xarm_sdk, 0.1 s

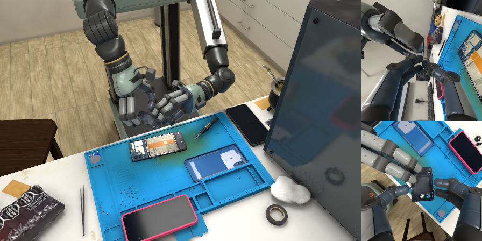R 708 -215 130, 34 25 -91, 74 -66 10, 46, tips 0 -32 130, 12 30 131, -12 31 131. L 714 -185 126, 33 -94 1, -3 -2 -100, 0, tips 0 9 145, 12 -5 147, -12 -5 146. Camera 1240 -338 660, -65 26 -71, 38 93 0
right.set_servo_cartesian([708.1, -215.5, 129.8, 173.8, -24.3, 50.7])
right.set_gripper_position(309)
right.move_thumb(0.0, -32.1, 129.5)
right.move_index(11.5, 30.3, 130.7)
right.move_middle(-11.5, 31.4, 130.8)
left.set_servo_cartesian([713.7, -185.1, 126.1, -89.3, -2.3, -160.7])
left.set_gripper_position(0)
left.move_thumb(0.0, 9.1, 145.3)
left.move_index(11.5, -4.9, 146.7)
left.move_middle(-11.5, -4.7, 146.4)

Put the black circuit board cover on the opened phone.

right.set_servo_cartesian([707.4, -215.7, 134.8, 173.8, -24.3, 50.7])
right.set_gripper_position(310)
right.move_thumb(0.0, -32.0, 129.5)
right.move_index(11.5, 30.5, 130.3)
right.move_middle(-11.5, 31.5, 130.6)
left.move_thumb(0.0, 0.2, 141.4)
left.move_index(11.5, 2.7, 143.5)
left.move_middle(-11.5, 2.4, 143.4)
